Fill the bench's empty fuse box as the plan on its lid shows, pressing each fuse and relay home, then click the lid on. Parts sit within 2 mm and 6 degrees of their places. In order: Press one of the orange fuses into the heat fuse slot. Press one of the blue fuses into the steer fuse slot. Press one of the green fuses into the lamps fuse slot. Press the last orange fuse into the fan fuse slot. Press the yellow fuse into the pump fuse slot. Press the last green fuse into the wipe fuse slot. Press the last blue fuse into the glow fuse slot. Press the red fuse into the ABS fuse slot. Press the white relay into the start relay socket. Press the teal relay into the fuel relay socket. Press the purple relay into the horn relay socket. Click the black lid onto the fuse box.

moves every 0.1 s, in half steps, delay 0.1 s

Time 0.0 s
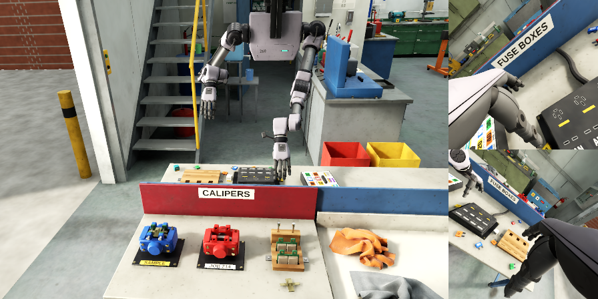C527 R481649655500600500491500400096t515488623i526605624m505606625r484606622l460602603e468624756 L558697579500600500509500600096t515512623i526395624m505394625r484394622l460398603e600624672

hold
Rm500498500
Rm500481499r501490501l500498501
Rm500456485r504458494l505476507
Rm500445462r505437467l511447495
Ri500499500m500459456r503449447l512440467
Rm500482469r501478457l507462454
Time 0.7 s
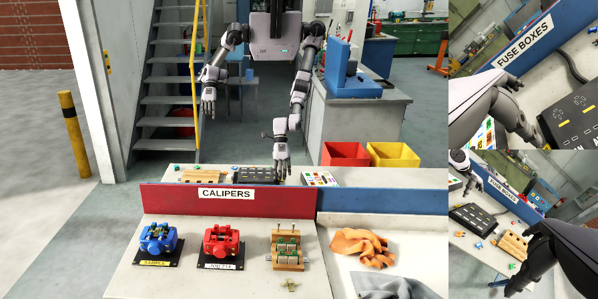C527 R481649655500600500491500400076t515488623i526605624m505553599r489550603l469561606e468624756 L558697579500600500509500600096t515512623i526395624m505394625r484394622l460398603e600624672

Rr500496479l502490466
Ri500501500m500499494r500499493l499501485
Rm500500495r500500495l500501494
Rl500500496
Lr501511501l500502501
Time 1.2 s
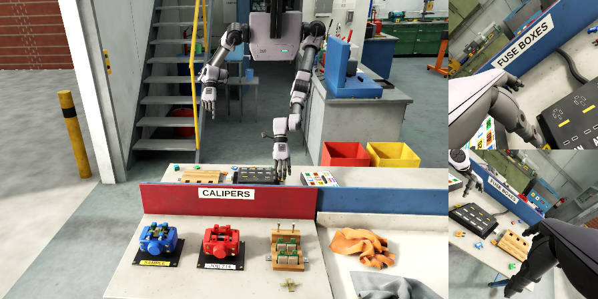C527 R481649655500600500491500400072t515488623i526605624m505543575r489540567l473538561e468624756 L558697579500600500509500600096t515512623i526395624m505394625r484394622l460398603e600624672

Lr504542494l505524507
Lr505563467l511553495
Lr503551447l512560467
Lr501522457l507538454
Lr500504479l502510466
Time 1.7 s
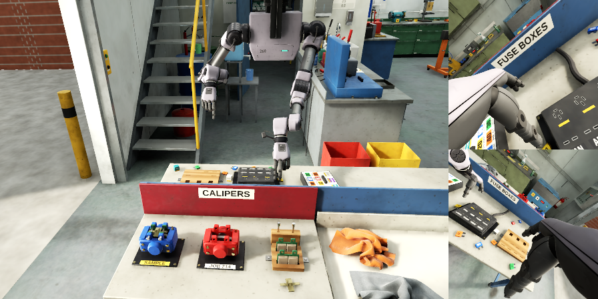C527 R481649655500600500491500400072t515488623i526605625m505544574r489540566l473538560e468624756 L558697579500600500509500600096t515512623i526395624m505394625r489460580l473460586e600624672

Lr500501493l499499485
Lr500500495l500499494
L503500499l500500496
L508502497497496501500
L521502491494492500500
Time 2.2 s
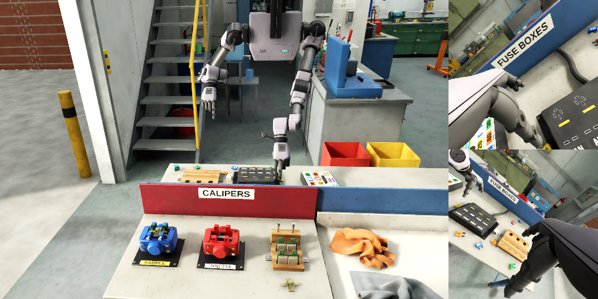C527 R481649655500600500491500400072t515488623i526605625m505544574r489540566l473538560e468624756 L559697579500600500508500600096t515512623i526395624m505394625r489460566l473462560e600624672

L533504487489488500500
L548506480484482502500
L562506477480478503500
L576502475475476503500
L587498475468476505500
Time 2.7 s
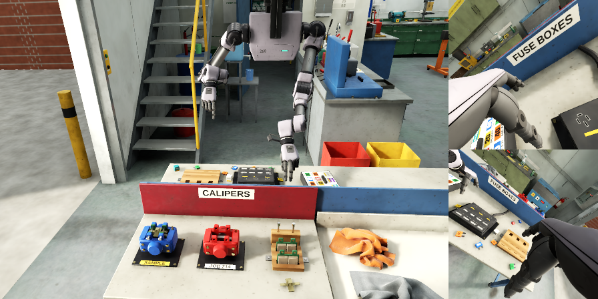C527 R481649655500600500491500400072t515488623i526605625m505544574r489540566l473538560e468624756 L570698573499599487494513599096t515512623i526395624m505394625r489460566l473462560e604627674

L595494476465476508500
L600488480460476510500
L602478485457480511500
L599470493455486513500
L597460498454494515500
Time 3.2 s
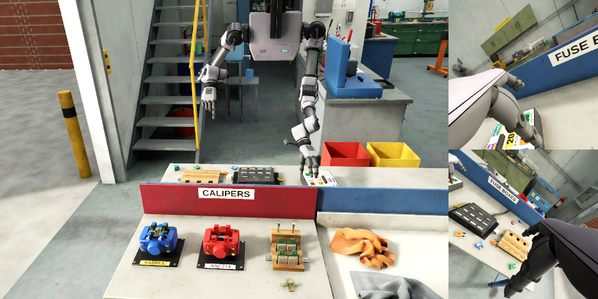C527 R481649655500600500491500400072t515488623i526605625m505544574r489540566l473538560e467624756 L595694567496589455473543586096t515512623i526395624m505394625r489460566l473462560e614635684

L591448509453502516500
L576438518454512519500
L554420521454524519500
L527378508451544516500
L491336490452560507500
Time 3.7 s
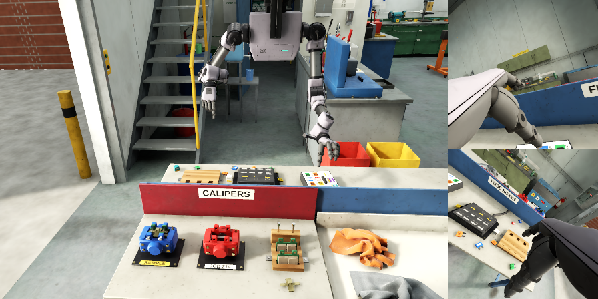C527 R481649655500600500491500400072t515488623i526605625m505544574r489540566l473538560e467624756 L613677569477562425471569566096t515512623i526395624m505394625r489460566l473462560e630640698

L469310486456572498500
L456324503469576490500
L462356526486574482500
L474384541497570473500
L490416550509560465500
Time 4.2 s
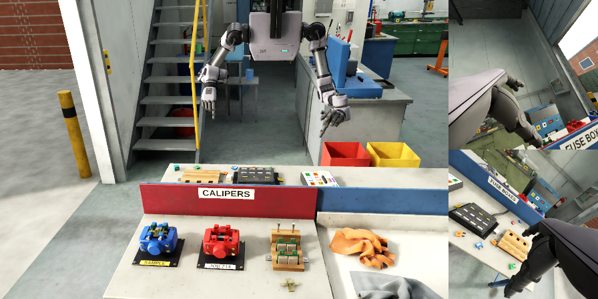C527 R481649655500600500491500400072t515488623i526605625m505544574r489540566l473538560e467624756 L604635572435547439515585550096t515512623i526395624m505394625r489460566l473462560e644637693

L507438554518548458500
L527456553527534452500
L544466549532522450500
L558472544534508449500
L568472541534498451500
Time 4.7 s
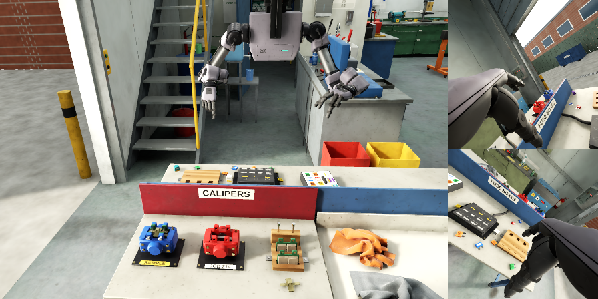C527 R481649655500600500491500400072t515488623i526605625m505544574r489540566l473538560e467624756 L610624586446580474561559554096t515512623i526395624m505394625r489460566l473462560e657630686

L576472537530488454500
L576470536529482458500
L573470532525476462500
L568470530521474467500
L561470525517474472500
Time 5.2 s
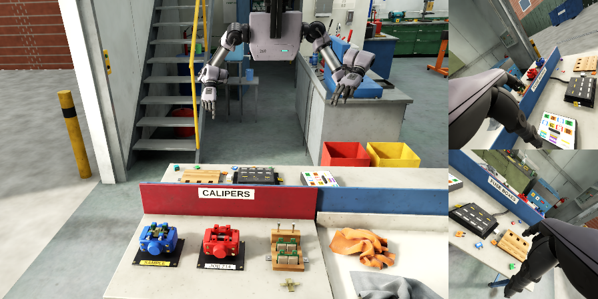C527 R481649655500600500491500400072t515488623i526605625m505544574r489540566l473538560e467624756 L630617596482598492565518574096t515512623i526395624m505394625r489460566l473462560e666623681

L552474522513476477500
L540478518509480482500
L530482516507484488500
L520488510505490493500
L509494504501496496500
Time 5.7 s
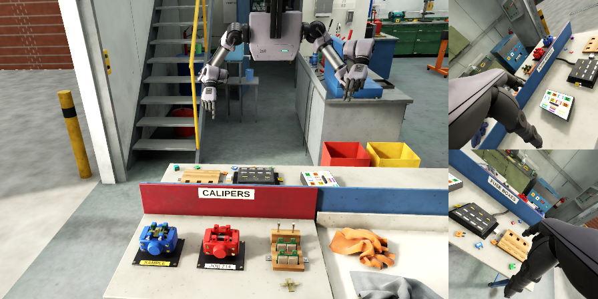C527 R481649655500600500491500400072t515488623i526605625m505544574r489540566l473538560e468624756 L642611602499600499552501585096t515512623i526395624m505394625r489460566l473462560e670619679

hold
hold
hold
R501502496
R505516481500502500500t500503501i500496501 Lt500497501i500503501m500504500
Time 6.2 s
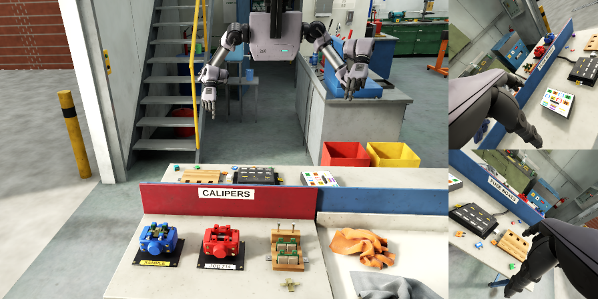C527 R481649655500600500491500400072t515488623i526605625m505544574r489540566l473538560e468624756 L643611602500600500551500586096t515512623i526395624m505394625r489460566l473462560e671619679

R512534457498504499500t500507501i499493501 L500500500t500493501i499507501m500507500
R521556429498508499500t500510501i499491501 Lt500490501i499510501m500510500
R526570409497510501500t500511500i499490500 Lt500489500i499510500m500511500
R533578397496510500500t500510498i499490497 Lt500490500i499510500m500511500
R533580397496510500500t500511493i499490493 Lt500490500i499510500m500511500
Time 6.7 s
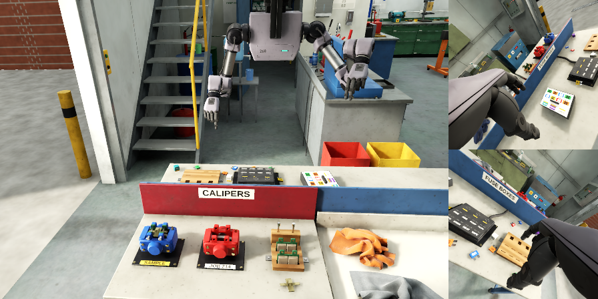C527 R486661639501600499486499401053t515500624i525592626m505544574r489540566l473538560e495640741 L642611602500600500551500586079t515500624i525407626m505406625r489460566l473462560e671619679

R529578402497510503500t500511489i499490489 Lt500489500i499510500m500511500
R528570410497510503500t500510486i499491487 Lt500488500i499510500m500511500
R519552432497508501500t500510491i499491491 Lt500488500i499511500m500511500
R512534457497506501500t500503500i500497499r500500499 Lt500490500i499511500m500511500
R503516480t501514498i499487496m500500498r500500497l500500498 Lt500490500i499511500m500511500
